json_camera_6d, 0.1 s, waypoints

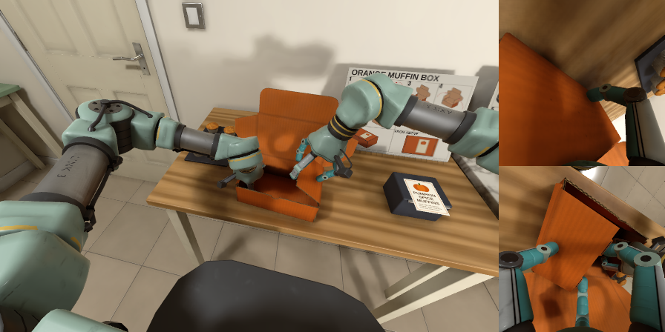R 153 12 567, -32 60 74, -88 -47 0, 72, tips 0 -47 143, 36 21 143, -36 23 143. L 2 35 700, 7 28 96, -90 -40 18, 5, tips 0 16 132, 4 -6 132, -7 -5 132. Base. Head 14 44. Camera 525, 0 -72 -69
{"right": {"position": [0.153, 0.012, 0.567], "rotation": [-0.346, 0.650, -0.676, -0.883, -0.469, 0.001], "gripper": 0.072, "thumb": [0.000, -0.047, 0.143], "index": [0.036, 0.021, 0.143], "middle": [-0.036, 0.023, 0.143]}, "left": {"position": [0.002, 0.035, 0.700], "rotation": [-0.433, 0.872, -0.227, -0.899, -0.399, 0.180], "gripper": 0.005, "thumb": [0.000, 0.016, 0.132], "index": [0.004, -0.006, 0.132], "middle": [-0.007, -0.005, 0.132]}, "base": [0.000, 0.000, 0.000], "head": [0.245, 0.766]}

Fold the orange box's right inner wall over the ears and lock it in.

{"right": {"position": [0.160, 0.007, 0.564], "rotation": [-0.346, 0.646, -0.680, -0.852, -0.520, -0.061], "gripper": 0.057, "thumb": [0.000, -0.038, 0.143], "index": [0.035, 0.020, 0.143], "middle": [-0.035, 0.020, 0.143]}, "left": {"position": [0.000, 0.050, 0.717], "rotation": [-0.414, 0.890, -0.189, -0.909, -0.394, 0.133], "gripper": 0.007, "thumb": [0.000, 0.001, 0.121], "index": [-0.016, 0.009, 0.111], "middle": [0.014, 0.008, 0.112]}, "base": [0.000, 0.000, 0.001], "head": [0.249, 0.766]}
